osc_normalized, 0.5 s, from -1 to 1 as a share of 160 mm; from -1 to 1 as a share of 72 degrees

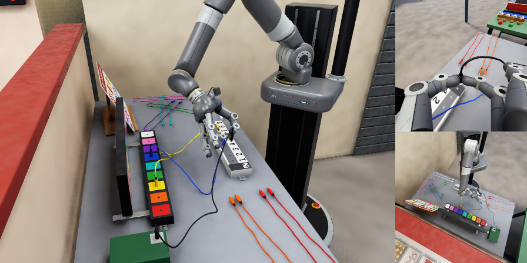R 472 -68 974, 11 82 -57, 98 -19 -8, 4, tips 0 -15 159, 30 101 174, 0 12 161, -30 104 172. Base. Camera 1370 366 1535, -74 -47 -48, -53 85 -1

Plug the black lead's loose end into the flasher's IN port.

[-0.080, 0.039, -0.489, 0.034, -0.065, 0.017, 1.00, 0.000, 0.019, -0.012, 0.000, -0.025, 0.010, 0.000, -0.031, -0.025, 0.000, -0.037, 0.017, 0.000, 0.000, 0.000]
